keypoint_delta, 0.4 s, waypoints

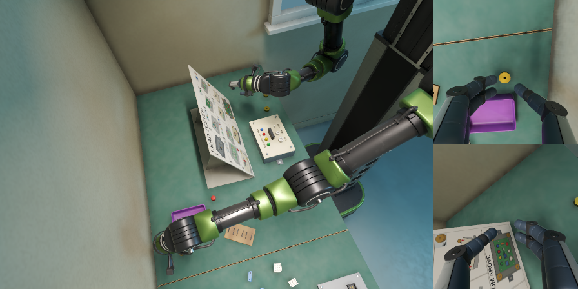R 21 808 774, -38 75 54, 89 46 0, 29, tips 0 -23 145, 12 23 147, -12 22 147. L -210 873 132, 0 100 0, -100 0 -4, 28, tips 0 23 145, 12 -22 147, -12 -22 147. Base. Camera 926, -8 85 52, 100 9 0

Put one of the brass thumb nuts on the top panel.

R500500500504503500496499500t500500500i500500500m500500500 L501535497501501500501501500t500500500i500500500m500500500 B500500500
